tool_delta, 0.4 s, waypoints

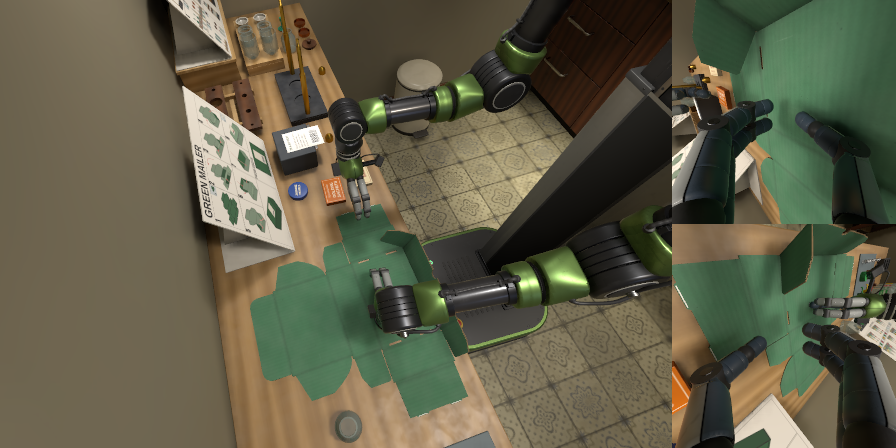R 32 745 440, 19 71 -68, 19 -71 -68, 39, tips 0 -28 145, 12 28 146, -12 28 146. L 74 808 267, -9 67 73, 7 74 -67, 24, tips 0 21 145, 12 -20 147, -12 -20 147. Base. Camera 1619, -3 88 47, 100 4 0

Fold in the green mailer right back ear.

R445492504498485516501t500500500i500500500m500500500 L505507508500501499531t500531503i500500500m500500500 B500500500
